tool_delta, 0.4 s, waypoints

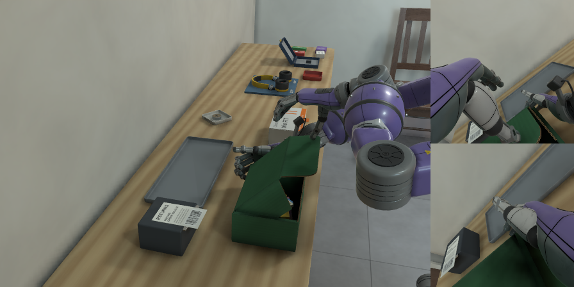R 87 638 1043, -55 25 -80, -75 27 60, 0, tips 65 96 80, 23 80 105, 4 84 112, -13 78 106. L 203 476 1013, -37 91 17, 83 40 -39, 83, tips 15 2 124, 21 -96 127, 4 -97 125, -12 -97 121. Base. Camera 720, 0 46 89, 100 1 0

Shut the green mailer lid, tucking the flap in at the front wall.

R500499500500500500500i500500500m500500500r500500500 L502523527503500500491t499495500i500504498m500507500r500507500 B500500500
